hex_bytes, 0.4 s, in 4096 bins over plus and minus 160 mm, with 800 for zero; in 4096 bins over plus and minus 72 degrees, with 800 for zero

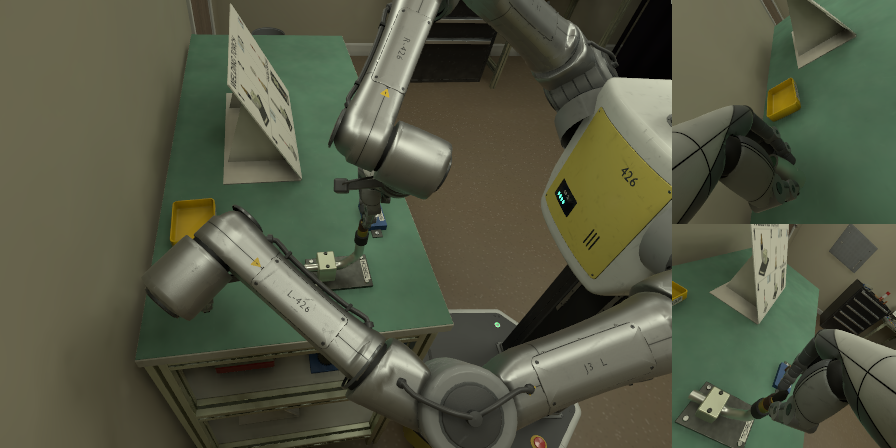R 92 511 493, 0 100 -1, -9 0 100, 6, tips 16 34 134, 17 67 135, 7 46 76, -11 43 71. L -181 612 375, 0 100 0, 46 0 -89, 17, tips 15 -32 134, 25 -65 135, 7 -66 135, -11 -47 60. Base. Camera 688, 6 74 67, 100 -8 0

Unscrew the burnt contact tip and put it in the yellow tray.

8058027FF7FC806D32F7E7FE8358008017DF8017F880A82A8008008007FE7FB802800800800FBE800800800800800800800800800800800800800800800
